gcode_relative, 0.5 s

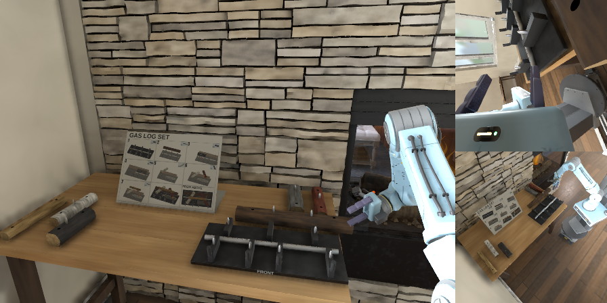R 329 -386 82, 64 65 -41, 3 -55 -83, 72. Base. Camera 189 520 615, 52 -78 -33, -84 -55 -2

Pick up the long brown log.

G91 G1 X-19.7 Y-39.1 Z-9.9 A14.6 B0.1 C-13.6 S72.0
